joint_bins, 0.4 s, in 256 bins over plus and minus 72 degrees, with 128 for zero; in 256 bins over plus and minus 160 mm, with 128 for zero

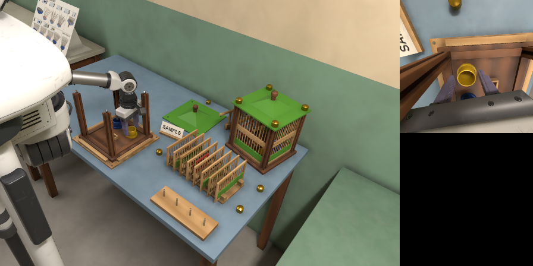R joints -78 90 107 102 94 73 55, 677 228 56, 0 0 -100, -99 -16 0, 54. Torso joints 677. Base. Camera 13 -609 889, 63 46 -63, 63 -78 7

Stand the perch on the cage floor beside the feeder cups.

125 139 116 132 116 137 129 124 128 128 128 128
